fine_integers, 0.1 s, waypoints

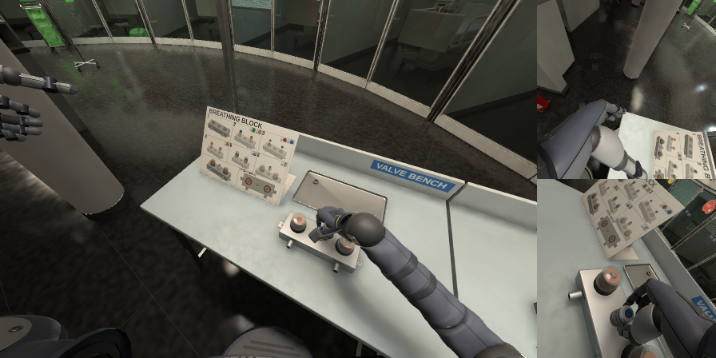R 456 -123 81, 0 1 -100, 95 31 0, 12, tips 12 28 124, 16 66 125, 7 44 63, -10 42 56, -22 42 51. L 393 409 509, 71 -27 -65, 6 -90 43, 96, tips 15 12 123, 21 -106 124, 4 -106 125, -13 -107 122, -28 -104 102. Base. Camera 129 10 659, 68 8 -73, 12 -99 0
45630,-12305,8088,-18466,-25349,-46,1227,1247,2785,12393,1561,6610,12473,659,4415,6323,-976,4192,5647,-2197,4154,5108,39267,40905,50874,25352,3080,10347,9600,1504,1196,12309,2111,-10565,12424,399,-10619,12530,-1256,-10690,12154,-2816,-10437,10222,0,0,0

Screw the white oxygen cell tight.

45875,-12532,8083,-23656,-20693,38,0,1729,4978,11629,1832,4582,11797,661,4441,6308,-982,4224,5620,-2149,4173,5145,39396,40870,50888,25349,3080,10346,9600,1502,1195,12310,2111,-10562,12425,399,-10616,12531,-1257,-10692,12153,-2816,-10435,10223,-49,-2,7
